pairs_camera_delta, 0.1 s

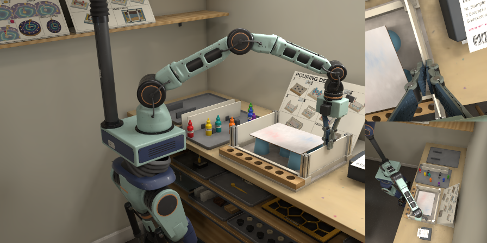R 548 84 1533, 4 93 37, 61 26 -74, 3. Base. Camera 1647, -4 -93 -37

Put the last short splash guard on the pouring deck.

position x=+0 y=+0 z=+0 grip=+35 | base forward=+0 left=+0 turn_left=+0.0
